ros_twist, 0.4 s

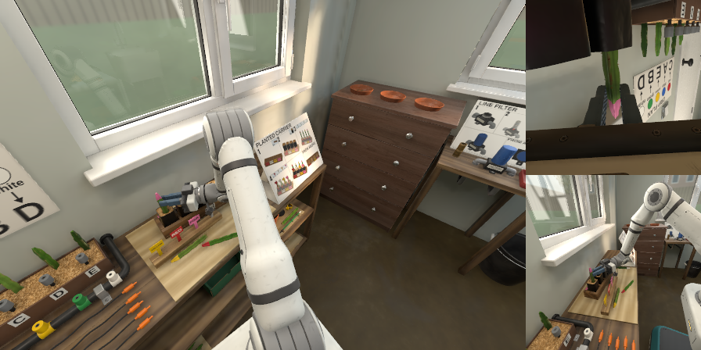R 643 71 161, 46 88 -8, -89 47 0, 16. Camera -7 100 730, 63 -45 -64, -59 -81 0

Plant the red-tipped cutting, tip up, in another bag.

twist: {linear: {x: -0.004, y: -0.007, z: 0.001}, angular: {x: 0.00, y: 0.00, z: 0.00}}
gripper: {position: 0.016}
